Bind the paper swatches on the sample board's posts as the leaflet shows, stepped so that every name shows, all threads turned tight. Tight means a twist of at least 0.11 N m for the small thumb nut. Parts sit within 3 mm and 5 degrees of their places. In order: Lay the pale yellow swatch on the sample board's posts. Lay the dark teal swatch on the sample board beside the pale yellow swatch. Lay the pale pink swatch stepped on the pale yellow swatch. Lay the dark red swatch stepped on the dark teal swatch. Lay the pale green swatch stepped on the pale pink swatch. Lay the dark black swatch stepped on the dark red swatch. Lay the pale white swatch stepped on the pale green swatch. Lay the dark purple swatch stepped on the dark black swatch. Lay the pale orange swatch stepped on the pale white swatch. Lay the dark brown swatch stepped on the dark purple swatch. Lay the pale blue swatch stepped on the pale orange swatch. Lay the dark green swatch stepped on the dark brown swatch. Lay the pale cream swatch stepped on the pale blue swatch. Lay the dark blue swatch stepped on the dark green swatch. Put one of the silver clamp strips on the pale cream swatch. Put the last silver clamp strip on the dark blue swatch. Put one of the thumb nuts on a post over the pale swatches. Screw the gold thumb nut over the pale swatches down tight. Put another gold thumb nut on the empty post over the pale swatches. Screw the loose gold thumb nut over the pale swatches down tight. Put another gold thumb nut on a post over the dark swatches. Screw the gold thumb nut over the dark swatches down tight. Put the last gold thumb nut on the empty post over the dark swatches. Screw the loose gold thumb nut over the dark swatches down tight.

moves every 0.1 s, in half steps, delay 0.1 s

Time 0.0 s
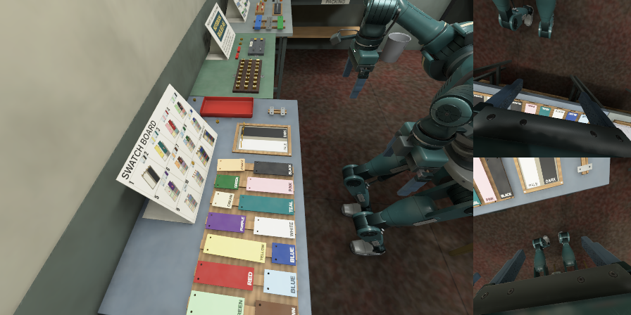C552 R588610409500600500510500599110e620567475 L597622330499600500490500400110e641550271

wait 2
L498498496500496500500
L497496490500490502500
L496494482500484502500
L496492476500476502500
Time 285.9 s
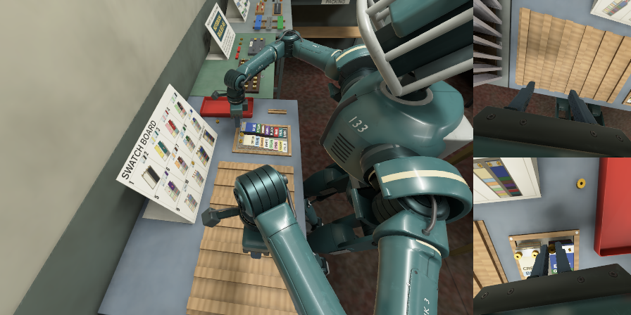C552 R494664422500600500481500598014e546603474 L506623289500600500512500599066e541594228

R505500490500456500500e497498499
R503500495500476500500
hold
hold
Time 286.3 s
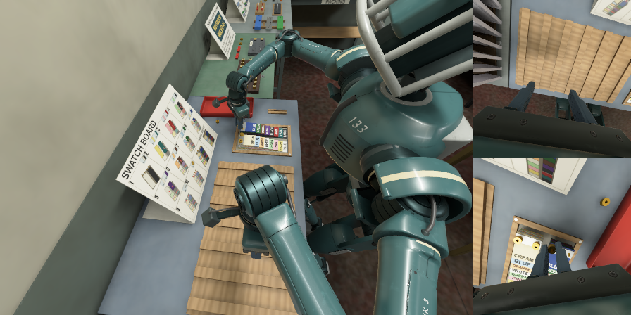C552 R495664420500600500454500589014e546602474 L506623289500600500512500599066e541595228

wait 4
R503500501
R507502502
R509504503
R510504505
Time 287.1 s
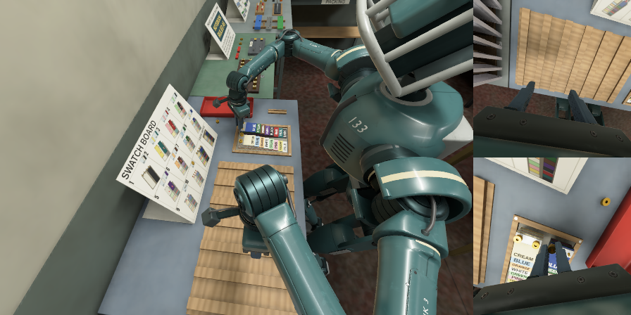C552 R496664420500600500454500589014e547602474 L506623289500600500512500599066e541595228

R508504506
R508504506
R509504503
R509504503
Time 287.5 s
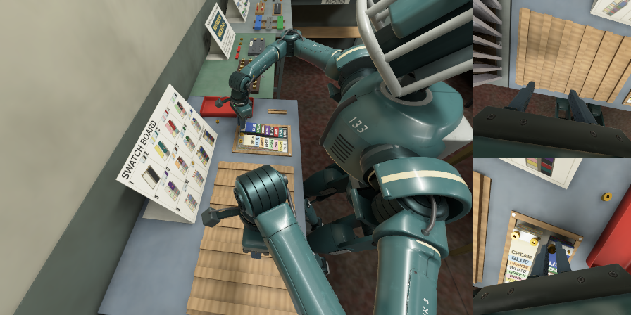C552 R498665422500600500454500589014e549603476 L506623289500600500512500599066e541595228

R508506504
R505508503
R503510501
R501510502
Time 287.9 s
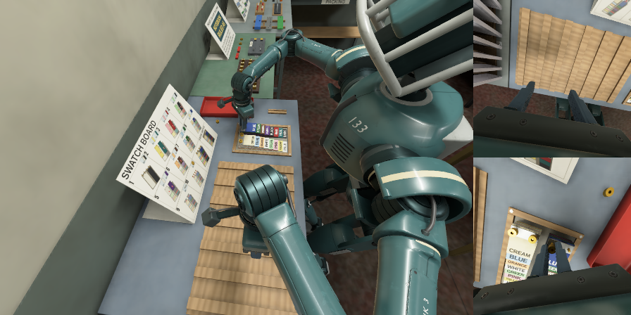C552 R500666422500600500454500589014e550603476 L506623289500600500512500599066e541595228

R500510500
R500512500
R500510500
R500500500
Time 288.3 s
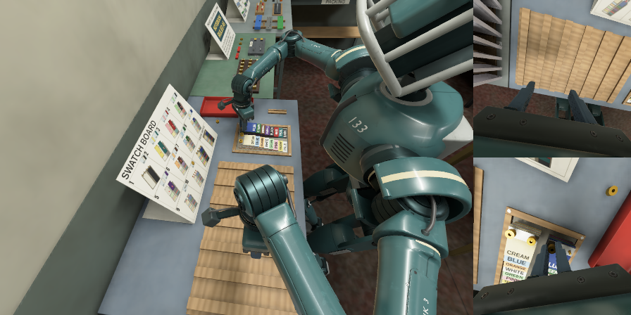C552 R499668422500600500454500589014e550604476 L506623289500600500512500599066e541595228

hold
hold
hold
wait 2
R500500500500548500500
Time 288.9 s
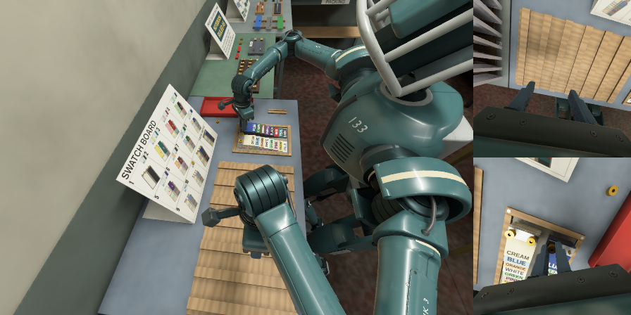C552 R499668422500600500454500589014e550604476 L506623289500600500512500599066e541595228

R500500500500598500500
R500500500500616500500
R500500500498618501500
R500500500498618501500e503502501
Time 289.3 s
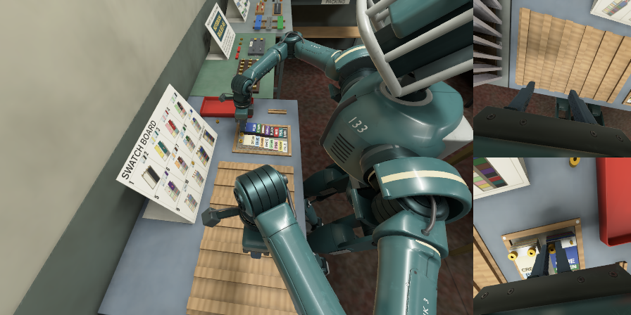C552 R499668422500600500533500594014e550606476 L506623289500600500512500599066e541595228

R500500500500618500500
R500500500500618500500
R500500500500618500500
R501500502500618500500e503496503
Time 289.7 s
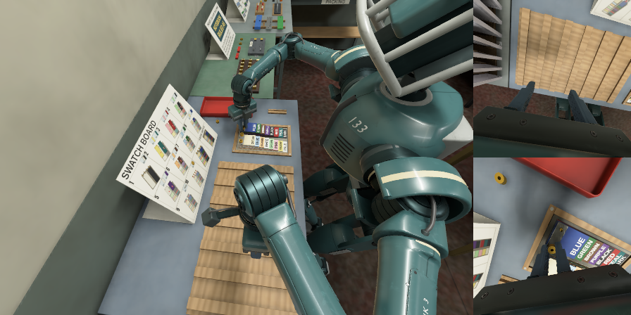C552 R499668422501600500594499533014e550606476 L506623289500600500512500599066e541595228

R503500501501618502500
R503500501501618502500
R503500501498618501500
R500500500498618501500
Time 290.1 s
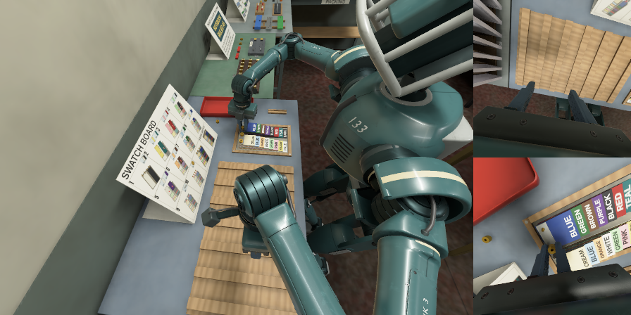C552 R499668422500600500585500447014e550607476 L506623289500600500512500599066e541595228

R500500500500620500500
R501500502500618500500e500500500
R501500502500618500500
R502500499500618500500
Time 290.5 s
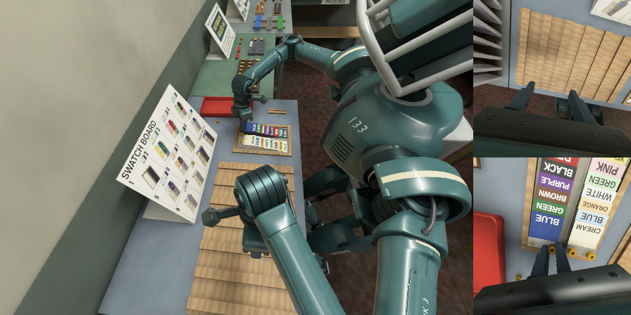C552 R499668422500600500511500401014e550608476 L506623289500600500512500599066e541595228

R502500499500618500500
R502500499500618500500
R502500499498618501500e499502498
R502500499498618501500
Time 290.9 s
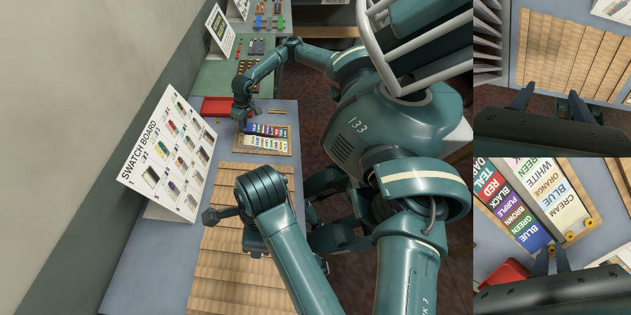C552 R499668422500600500429500430014e550609476 L506623289500600500512500599066e541595228

R502500499498618501500
R502500499498618501500
R502500499500610500500e500502500
R500498500500568500500
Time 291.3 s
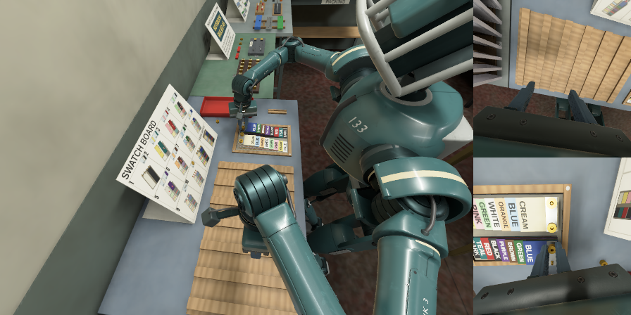C552 R499668422500600500401500510014e551610476 L506623289500600500512500599066e541595228

R500498500500524500500
hold
hold
R500498500500500500510
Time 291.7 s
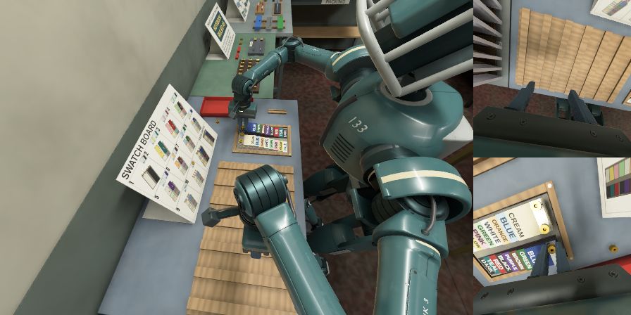C552 R500668422500600501402500521014e551610476 L506623289500600500512500599066e541595228

R500498500500500500509
hold
hold
R500502500500492500500
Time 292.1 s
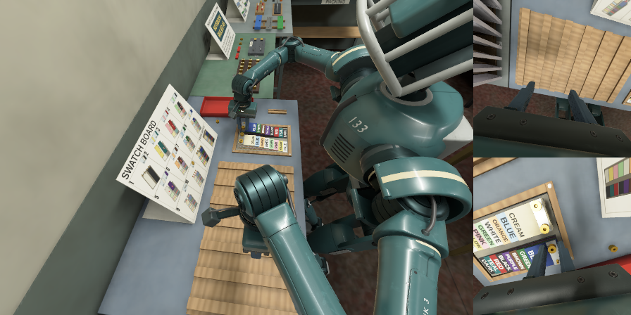C552 R499668422500600501402500521023e551610476 L506623289500600500512500599066e541595228

R500502500500450500500
R502500499499406498500
R500500500499386498500
R500500500500382500500
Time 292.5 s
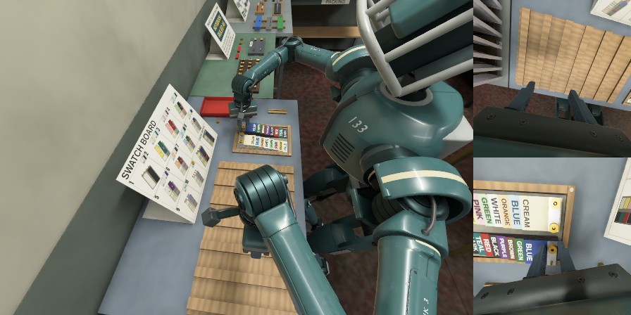C552 R500668422500600500412500452023e551610476 L506623289500600500512500599066e541595228

R500500500500382500500e498488501
R500500500500382500500
R500498500500382500500
R500500500501382502500
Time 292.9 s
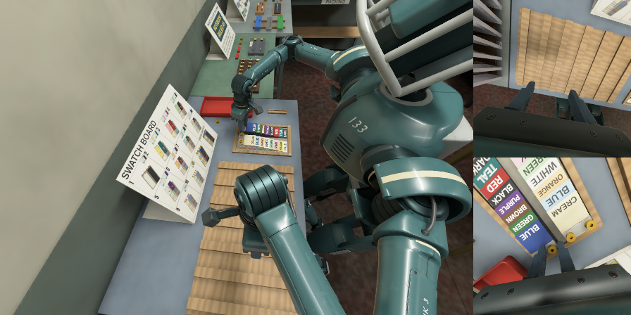C552 R500668422500600500472500404023e550608476 L506623289500600500512500599066e541595228

R500500500501382502500
R500500500502382499500
R500500500502382499500
R500500500500382500500e497490499
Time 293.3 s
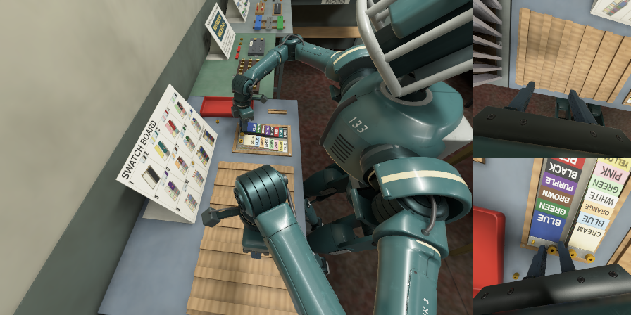C552 R500668422500600500567500425023e550608476 L506623289500600500512500599066e541595228

R500500500500382500500
R500500500500382500500
R500500500502382499500
R500500500502382499500
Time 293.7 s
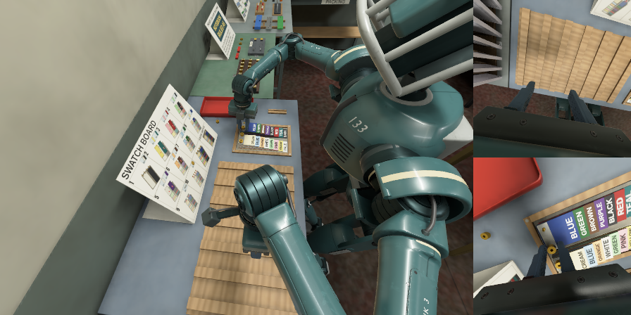C552 R500668422500600500600500495023e550606476 L506623289500600500512500599066e541594228

R500500500499382498500
R498500501499382498500e498488501
R498498501500382500500
R500498500500382500500
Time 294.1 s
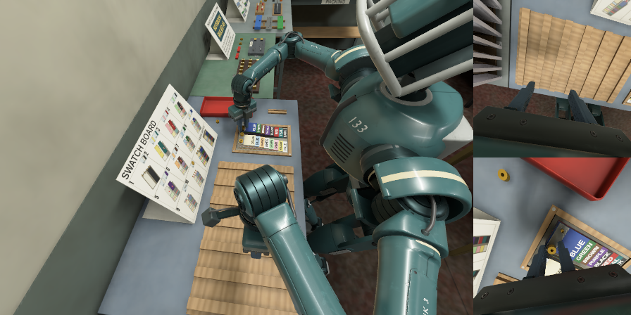C552 R499668422500600500557500582023e550605476 L506623289500600500512500599066e541595228

R502500499502382499500
R502502499502382499500
R500502500502382499500
R500500500500390500487
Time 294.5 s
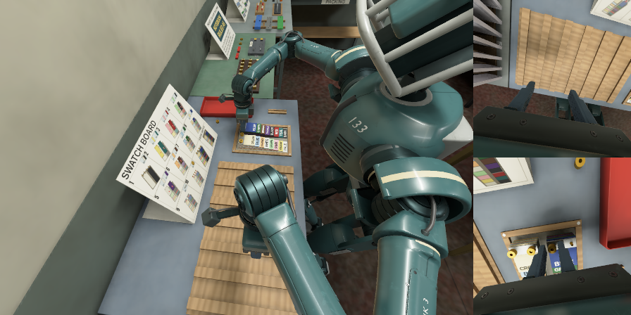C552 R500668422500600500482500598023e550605476 L506623289500600500512500599066e541595228

R500500500500432500500
hold
R500500500500496500500
R500500500500508500500
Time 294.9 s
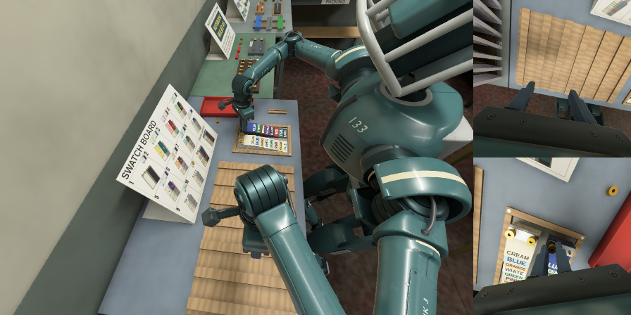C552 R500668422500600500453500588014e550605476 L506623289500600500512500599066e541595228

R500500500500550500495e497494499
R500500500500596500500
R500500500500614500500
R500500500498618501500
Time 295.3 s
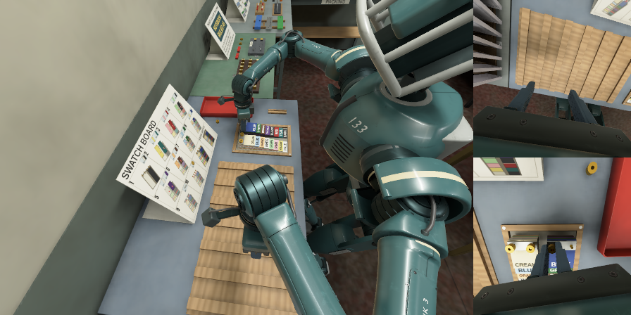C552 R500668422500600500512500599014e550605476 L506623289500600500512500599066e541595228

R500500500498618501500
R500500500498618501500
R500500500500618500500e500500500
R500500500500618500500
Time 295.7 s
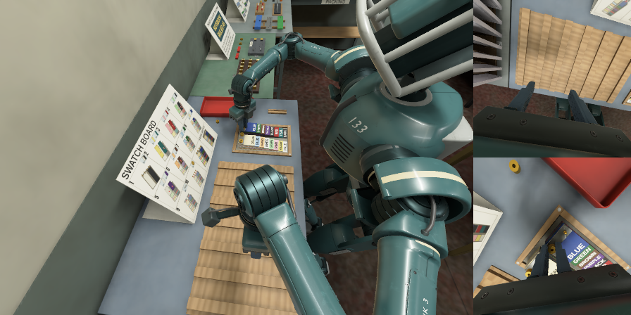C552 R500668422500600500585500553014e550606476 L506623289500600500512500599066e541595228

R500500500498618501500
R500500500498618501500
R500500500500618500500e500502500
R500500500500618500500
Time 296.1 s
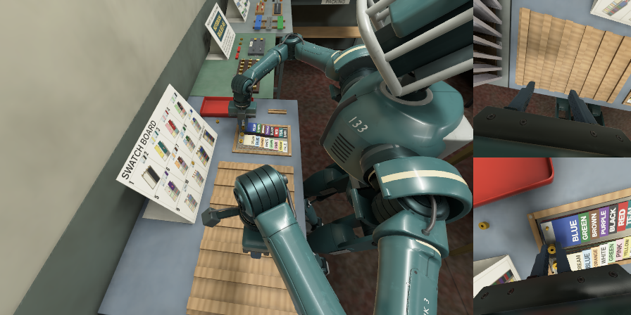C552 R500668422500600500594500466014e550607476 L506623289500600500512500599066e541594228

R500500500500618500500
R500500500500618500500
R500500500501618502500e503498503
R500500500501618502500
